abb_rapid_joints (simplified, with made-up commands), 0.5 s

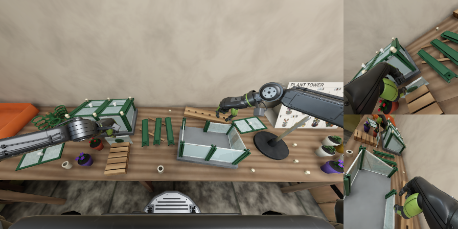R joints 96 68 -105 103 109 -46 -31, 469 -257 204, 0 1 -100, 53 84 1, 15, tips 15 25 124, 15 67 126, 6 44 74, -10 40 66, -21 39 59. L joints 76 75 -99 127 35 -60 76, 420 299 132, 0 0 -100, -99 -11 0, 12, tips 15 -33 124, 24 -61 125, 6 -61 125, -10 -40 66, -21 -39 60. Torso joints 444. Base. Head 0 49. Camera 101 0 650, 66 0 -75, 0 -100 0
T_ROB_R: MoveAbsJ [95.8,67.8,-105.3,103.3,109.0,-46.2,-31.4], v10, fine, tool0;
T_ROB_R: g_MoveTo 14.9;
T_ROB_R: Set_thumb [14.7,25.4,124.3];
T_ROB_R: Set_index [15.3,67.1,125.5];
T_ROB_R: Set_middle [6.3,43.6,74.2];
T_ROB_R: Set_ring [-9.7,40.5,65.8];
T_ROB_R: Set_little [-20.9,39.4,59.5];
T_ROB_L: MoveAbsJ [75.6,75.2,-99.3,127.4,34.9,-60.0,76.4], v10, fine, tool0;
T_ROB_L: g_MoveTo 12.3;
T_ROB_L: Set_thumb [15.1,-33.4,124.1];
T_ROB_L: Set_index [23.9,-60.8,125.4];
T_ROB_L: Set_middle [6.3,-60.6,124.9];
T_ROB_L: Set_ring [-9.8,-40.2,65.8];
T_ROB_L: Set_little [-21.4,-38.8,59.7];
Set_torso [443.6];
Set_base [0.0,0.0,0.0];
Set_head [0.0,48.8];

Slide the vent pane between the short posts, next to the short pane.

T_ROB_R: g_MoveTo 14.8;
T_ROB_R: Set_thumb [14.6,26.1,125.0];
T_ROB_R: Set_index [15.0,67.5,125.6];
T_ROB_R: Set_middle [6.2,43.3,74.0];
T_ROB_R: Set_little [-20.6,39.4,59.6];
T_ROB_L: MoveAbsJ [72.5,74.1,-100.1,125.5,30.9,-57.9,78.6], v50, fine, tool0;
T_ROB_L: g_MoveTo 12.5;
T_ROB_L: Set_thumb [15.0,-33.3,124.2];
T_ROB_L: Set_index [24.0,-61.5,125.5];
T_ROB_L: Set_middle [6.2,-60.6,125.0];
T_ROB_L: Set_ring [-9.8,-40.2,65.7];
T_ROB_L: Set_little [-21.2,-38.7,59.8];
